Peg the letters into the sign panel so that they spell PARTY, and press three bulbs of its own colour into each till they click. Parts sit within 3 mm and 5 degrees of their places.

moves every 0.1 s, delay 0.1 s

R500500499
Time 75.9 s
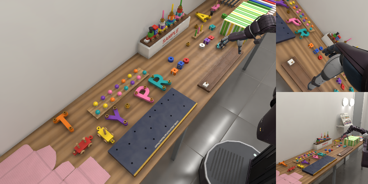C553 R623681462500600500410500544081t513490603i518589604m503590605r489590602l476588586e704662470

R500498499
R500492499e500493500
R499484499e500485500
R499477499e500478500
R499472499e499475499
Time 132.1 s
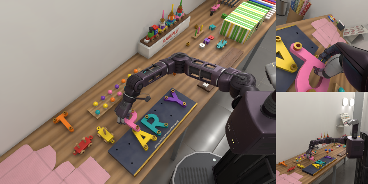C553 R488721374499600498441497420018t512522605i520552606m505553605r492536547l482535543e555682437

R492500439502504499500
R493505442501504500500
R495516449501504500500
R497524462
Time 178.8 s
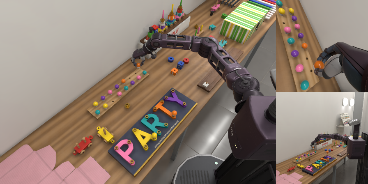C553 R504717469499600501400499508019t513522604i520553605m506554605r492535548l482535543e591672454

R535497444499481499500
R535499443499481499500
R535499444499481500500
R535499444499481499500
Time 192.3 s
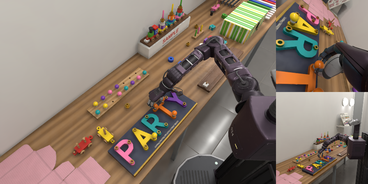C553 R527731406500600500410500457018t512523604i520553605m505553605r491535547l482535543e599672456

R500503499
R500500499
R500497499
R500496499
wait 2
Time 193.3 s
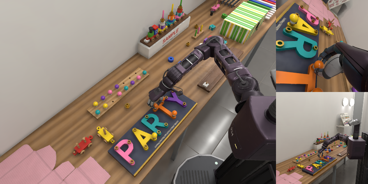C553 R526730406500600500410500457019t513522604i520553605m505553605r491535547l482535543e599672456

Rt500498500i500502500m500502500
R501498499t500496500i500504500m500504500
R501487499t500490500i500513500m500511500r500500501l500500501
R498476501t500486500i500517500m500517500l501498502
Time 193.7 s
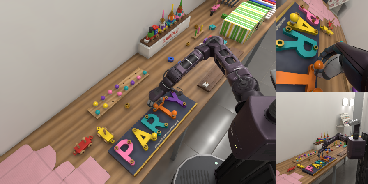C553 R527730406500600500410500457026t512519604i520557605m505557605r491535547l482535543e599672456

R485472512500503501500t500489500r500499505l500499504
R471476525499507502500t500495500m500507500r500499504l500499503
R459483535499510503500
R454488538499511504500r500500502l500500501
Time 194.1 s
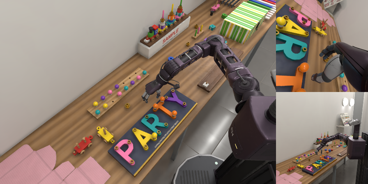C553 R520721412498600499407498462053t512507604i520572605m505572605r492534552l482533547e599671456

R452493539500511503500l501500501e476504494
R451495539500512503500r500500502l501500501e472505492
R451500537500512501500r500500502l500500501e466506489
R449504536500512500500l500500501
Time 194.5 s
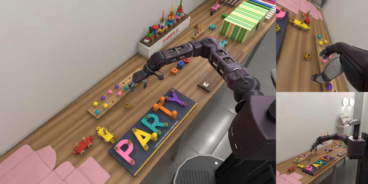C553 R501718427495600498403495476053t512507604i520572605m505572605r492534554l482533548e591672454

R448504534501514499500l500500501
R447503533501516498500r500500501l500500501
R448505530502517497500
R453510525501517497500
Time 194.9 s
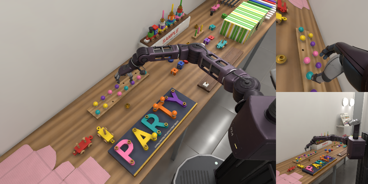C553 R482719440498600498400498494053t512507604i520572605m505572605r492534555l482533549e575675447

R468518516502512498500l501500501
R485522507502507500500
R497517502
hold
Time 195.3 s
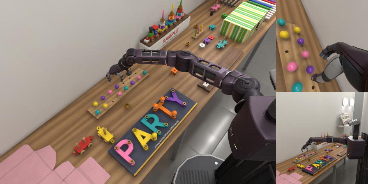C553 R471726445500600499400500508053t512507604i520572605m505572605r492534556l482533550e560678436

hold
hold
hold
hold
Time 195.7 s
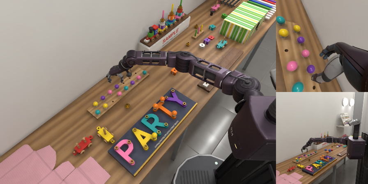C553 R471727445500600500400500508053t512507604i520572605m505572605r492534556l482533550e560679435

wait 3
R501506499t500505500i500495500m500495500
R501514499
R501521499t500505500i500495500m500495500
R501521499t500504500i500495500m500495500
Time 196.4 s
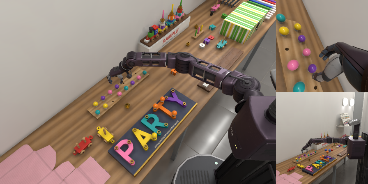C553 R471731446500600500400500508045t512511605i520568605m505568605r492534556l482533550e560680435

R501519499500500500500t500504500i500495500m500495500
R502515499t500504500i500495500m500495500
R502509499t500504500i500495500m500495500
Rt500504500i500495500m500495500
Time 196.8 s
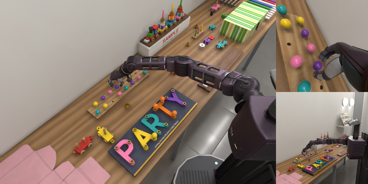C553 R471738446500600500400500508034t512515605i520562605m505562605r492534556l482533550e559684433

Rt500504500i500495500m500495500
Rt500504500i500495500m500495500
Rt500505500i500494500m500495500
Rt500505500i500494500m500495500
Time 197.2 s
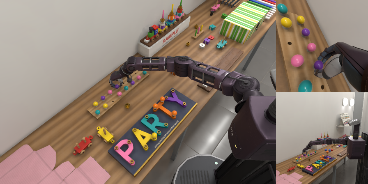C553 R471738446500600500400500508023t513520605i520556605m505555605r492534556l482533550e559684433

Rt500500499i500498500m500495500
R501492499t500505499i499498499m500499499
R501480499t501511497i499495498m500497498r500500498l500500498
R506465498500498500500t502517496i499493498m500495497
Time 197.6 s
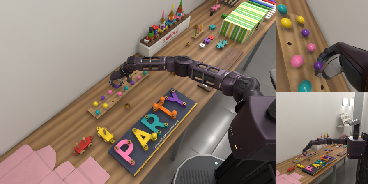C553 R471737446500600500400500508021t512520604i520553605m505553605r492534556l482533550e559684433

R515455496500496500500r500500497e518479522
R529457492500491500500t501515496i498492497m500493497l501500498e532478531
R545466488500486500500i498491497r500500498e545482536
R557478484500481499500r500500498l501500498
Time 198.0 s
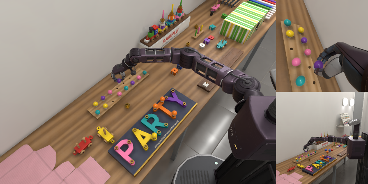C553 R477722444499600501400499501018t513523604i520553605m505553605r492534553l483533547e566677440

R563484483500479499500
R564489482499479499500r500500498l500500498
R563490481499479499500
R563493480499478499500r500500498l500500498
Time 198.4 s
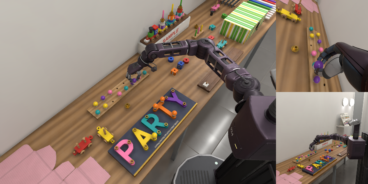C553 R500716438499600501403500475018t513523604i520553605m505553605r492534550l483533545e586673453

R564495480499478499500
R564498479499478500500
R563500478499478500500r500501499l500501499
R562501476499478500500
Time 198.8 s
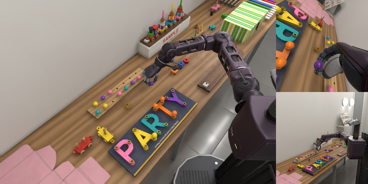C553 R524715431499600501414499449018t513523604i520553605m505553605r492534549l482533544e606666457

R562500475499478499500
R561500474499478499500
R561499474500478499500r499501499l500501500e540486492
R559503474500479499500
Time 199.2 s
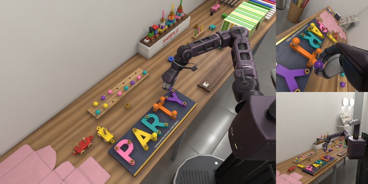C553 R547715423499600500431499427018t513523604i520553605m505553605r492535548l482534543e623658457

R556510475500480499500
R544518479500484498500
R527525487500490499500
R511523494499495499500
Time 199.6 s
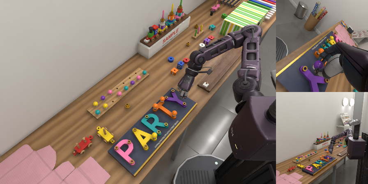C553 R566719414499600501450500414018t513523604i520553605m505553605r491535547l482535543e635654454

R503514498
hold
hold
hold
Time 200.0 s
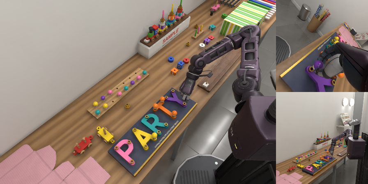C553 R568724414500600500452500412018t513523604i520553605m505553605r491535547l482535543e635654454

hold
hold
R497500499
hold
hold
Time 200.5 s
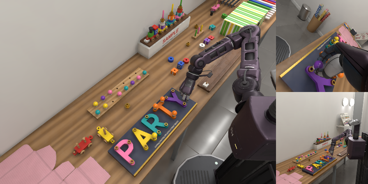C553 R568724414500600500452500412018t513523604i520553605m505553605r491535547l482535543e635655454

hold
R500500499
hold
R499504499
R499509499
R499513499
